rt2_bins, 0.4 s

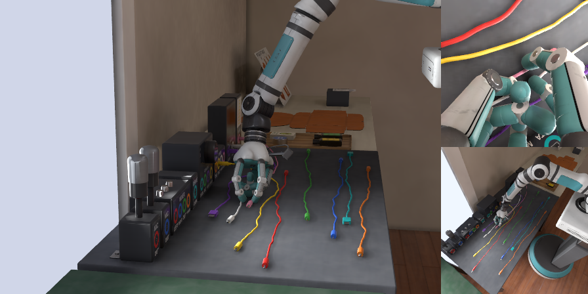R 611 281 4, 1 48 -88, 96 25 14, 20, tips 0 12 128, 26 -8 146, 16 20 146, 13 -10 107, 21 8 83. Base. Camera 360 1984 519, 19 -96 -21, -98 -19 0

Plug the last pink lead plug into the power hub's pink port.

0 123 145 132 158 127 128 199 128 128 129 127 128 128 128 129 128 128 128 127 128 128 128 128 128 128
